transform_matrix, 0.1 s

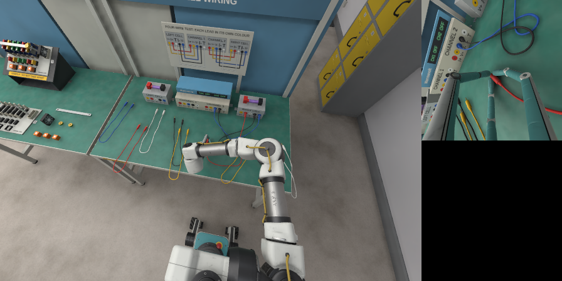R 648 135 15, 81 -6 -59, -59 4 -81, 9, tips 0 -10 198, 10 4 199, -12 5 199. Base. Camera 128 11 984, 47 10 -88, 20 -98 0
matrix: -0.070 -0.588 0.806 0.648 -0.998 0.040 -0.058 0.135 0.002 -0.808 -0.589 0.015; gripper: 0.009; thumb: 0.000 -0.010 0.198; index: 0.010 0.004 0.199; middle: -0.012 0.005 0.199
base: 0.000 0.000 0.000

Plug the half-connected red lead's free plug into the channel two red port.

matrix: -0.035 -0.590 0.807 0.646 -0.999 0.020 -0.029 0.140 0.001 -0.807 -0.590 0.015; gripper: 0.000; index: 0.005 0.003 0.197; middle: -0.008 0.004 0.198
